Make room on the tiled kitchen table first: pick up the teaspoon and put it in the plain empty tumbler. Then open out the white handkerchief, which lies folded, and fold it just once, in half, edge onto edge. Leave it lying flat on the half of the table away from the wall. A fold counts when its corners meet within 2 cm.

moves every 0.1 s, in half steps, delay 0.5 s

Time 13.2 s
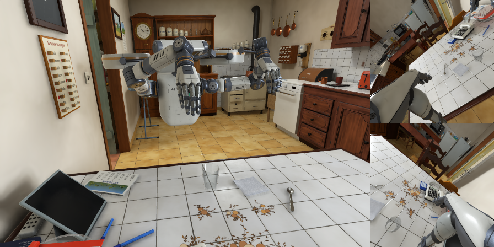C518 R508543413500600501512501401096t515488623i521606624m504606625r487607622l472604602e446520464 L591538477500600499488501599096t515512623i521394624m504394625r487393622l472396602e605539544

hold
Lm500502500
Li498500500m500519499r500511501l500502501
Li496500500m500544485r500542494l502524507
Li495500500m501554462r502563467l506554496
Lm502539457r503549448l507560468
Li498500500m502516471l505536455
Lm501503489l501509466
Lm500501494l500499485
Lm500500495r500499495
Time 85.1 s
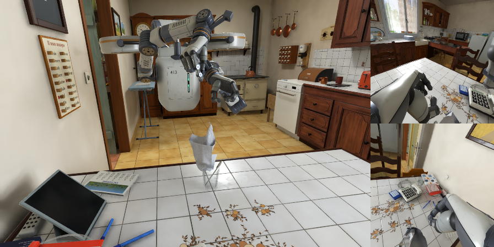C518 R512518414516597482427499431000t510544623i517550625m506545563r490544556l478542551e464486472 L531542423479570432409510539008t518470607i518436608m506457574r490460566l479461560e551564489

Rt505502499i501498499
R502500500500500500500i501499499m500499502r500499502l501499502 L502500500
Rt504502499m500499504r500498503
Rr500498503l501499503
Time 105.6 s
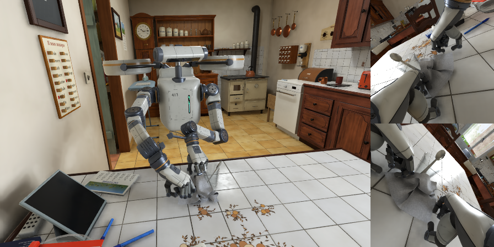C518 R493625396498599489599500485013t517527606i518566607m506543575r491540566l479539559e444565462 L506626435487598488454505589013t518473607i518433608m506457574r490460566l479461560e546610506

hold
hold
R500502500
R500506502 Lt500501502
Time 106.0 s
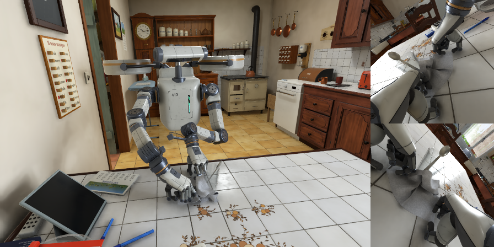C518 R493628397498599489599500485013t517527606i518566607m506543575r491540566l479539559e445566462 L506627435487598487454505589012t517472606i518433608m506457574r490460566l479461560e546610506

R498508504
R498508502
Ri500500501
hold
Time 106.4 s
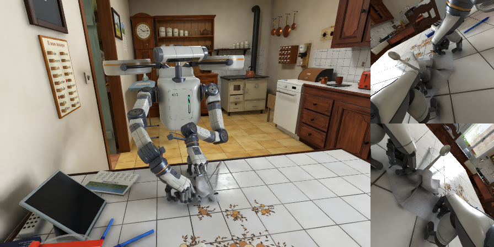C518 R493628396498599489599500485013t517527606i518566607m506543575r491540566l479539559e445566462 L506627435487598488454505589012t517472605i518433608m506457574r490460566l479461560e546610506

Lt500502502
Ri499501501
Rt500505500i500496501 Lt500496502i500505500
L502510500t500496501
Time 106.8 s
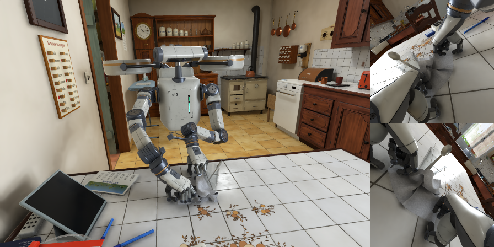C518 R493628397499599489599500485012t517527606i518566607m506543575r491540566l479539559e444567462 L506627435487598487454505589012t517472606i518433608m506457574r490460566l479461560e546610506

Ri500496501 Li500505500
Rt500502500i500496501 Lt500497500i501506499
Ri500496501 Li501506500
Rt500502500i500496501 Lt500498501i501505500
Rt500503500i500496501 Lt500498501i500505500
Rt500503500i500496501 Lt500497501i500505500
Rt500503500i500496501 Lt500497501i501505500
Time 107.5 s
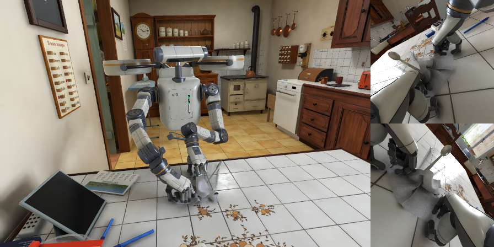C518 R493628397499599489599500485005t517532606i518561607m506543575r491540566l479539559e444567462 L506627435487598488454505589007t517469606i518438608m506457574r490460566l479461560e546610506

Rt500503500i500496501 Lt500497501i501504500
Rt500503500i500496500 Lt500497501i501504499
Rt500503500i500496500 Lt500497501i500504499
Rt500504500i500500501 Lt500499500i500502499
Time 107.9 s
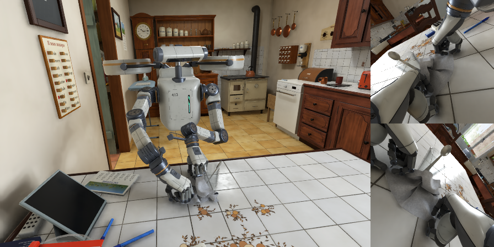C518 R493628397499599489599500485000t517535606i519556607m506543575r491540566l479539559e444567462 L506627435487598487454505589000t518466605i519445608m506457574r490460566l479461560e546610506

Rt500501499i500499500 Lt500497498i500504497m500500498r500500498l500500498
Rt501504498i501496498m500500498 Lt500494497i501506496m500500497r500500497
Rt501506496i501494496m500500497r500500497l500500497 Lm500500497l501500497
Rt501507496i501493496m500500497l501500497 Li501506497m500500497r500500497
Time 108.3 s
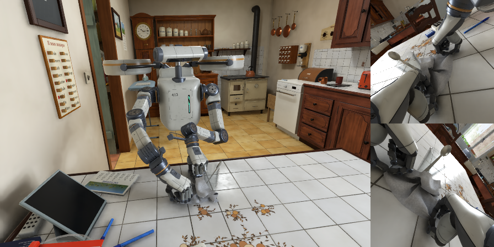C518 R493628397499599489599500485000t517537607i519552608m506543575r491540566l479539559e444567462 L506627435487598487454505589000t518463606i519449608m506457574r490460566l479461560e546610506

Rm500500497r499500497 Lm500500497r500500497l501500498
R498504502i501494497m500500497r499500497l501501498 L502506500m500500497r500500497l500500498
R498494502m500500497l500500498 L500496500m500500497r500500497l500500498
R498482500m500500497r500500497l500500498e488484498 L500482502m500500497r500500497l500500498
R496464504m500500497r500501497l500500498e474474496 L496464506m500500497l500499498
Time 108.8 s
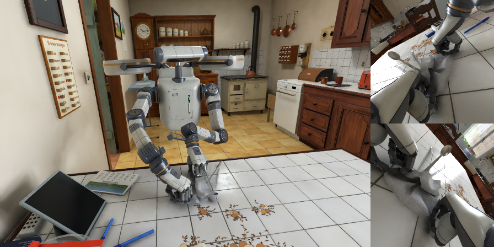C518 R493628397499599489599500485000t518538606i519551607m506543572r491540563l479539557e444567462 L506627435487598487454505588000t518463605i519449607m506457571r490460563l479461557e546610506

R492454510m500500497l500501498e460474500 L492454510t500496499i501505498m500500497r499499498l500499498
R488452514m500500497r500501498l500501498e456474502 L488450510t500498499i500503498m500499498
R490456512m500500497r500501498e464474504 L490454510t500497499m500499500r499498500l500499500
R494472508m500501498l500501499e480484502 L494472508i501503498m500500502l500500501
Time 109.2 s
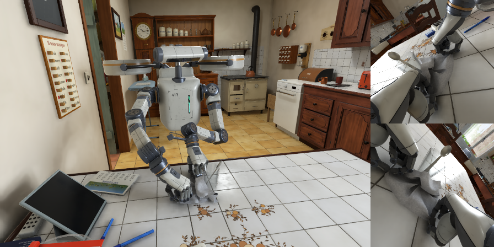C518 R493627397498599489599500485000t518538606i519551607m506544568r490540560l479540554e442565462 L506626435487598488454505589000t518463605i519450607m506457567r491460559l479461554e546609506

Rr500501499l500501499e494492500 Lr500499501
Rm500501499r500501499 Lr500500501
Lm500500501r500500501l501500501
hold
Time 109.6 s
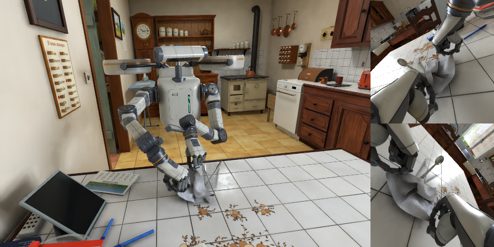C518 R491617399498599489599500485000t518538606i519551607m507544564r490541557l478541552e434559462 L504616437487598488454505589000t517463606i519449608m506456564r490459557l479459552e543607502

hold
Le508496494
Le526484482
L500500498e544472470
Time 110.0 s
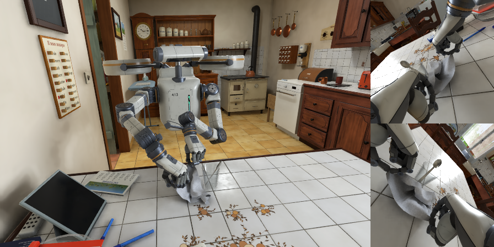C518 R491615400498599489599500485000t518538606i519551607m507545563r490543556l478542551e433558462 L504615437487598488454505589000t517463606i520449608m506456567r490458559l479459554e543607501

Le550462464
L500500500500498502500e548458464
Le544454466
L502500500500500500500e540450468
Le536446468
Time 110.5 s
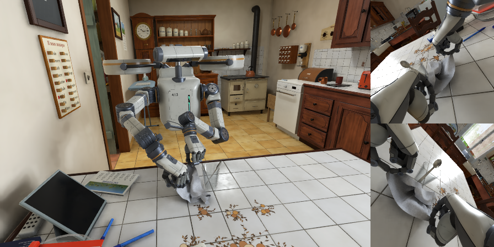C518 R491616400498599489599500485000t518538606i519551607m507545563r490543556l478542551e433558462 L504614437487598488454505589000t517463606i520449608m506456567r490458559l479459554e548604498

Le532442470
Le528440472
Le524438472
L500500498e518438474
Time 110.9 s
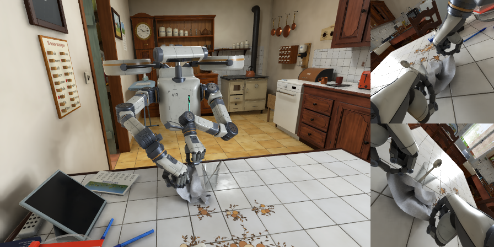C518 R491616400498599489599500485000t518538606i519551607m507545563r490543556l478542551e433559462 L504614437487598487453505588000t517463606i520449608m506456567r490458559l479459554e557594490

Le514432476
Le510434480
L502500500e506432482
Le498428482
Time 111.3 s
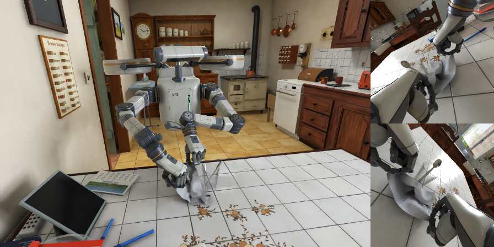C518 R491616400498599489599500485000t518538606i519551607m507545563r490543556l478542551e433559462 L504615437487598487453506588000t517463606i520449608m506456567r490458559l479459554e563581484

R500498500 L500496500e498432486
R498484502500502500500 L498482502e498450492
R496468504500504498500 L496468504e498466496
R494450506502508496500 L494452506e500472498
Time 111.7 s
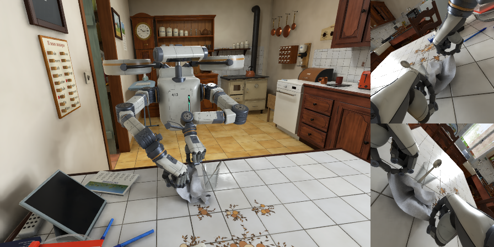C518 R491616400498599489599500485000t518538606i519551607m507545563r490543556l478542551e433558462 L504615437487598487454505588000t517463606i520449608m506456567r490458559l479459554e565566479

R492438508502514496500 L494440508e500470498
R488436510504518494500 L496436508
R484434514504520492500 L500434506
R480434516504524492500 L506434504500502502500
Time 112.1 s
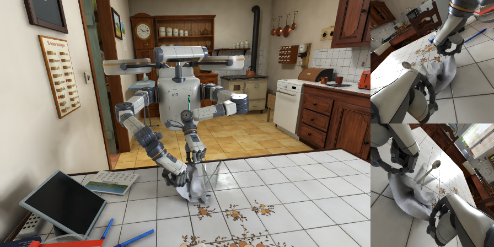C518 R490612400498599489599500483000t518538606i519551607m507545563r490543556l478542551e431557462 L504611438487598487454505588000t517463606i520449608m506456567r490458559l479459554e565555477

R480436520504526492500 L510434506498504502500e520462512
R484438528506528490500 L516436510498506502500
R488440536506528490500 L520438516498506500500
R494446548506530490500e454464532 L528446524498506500500
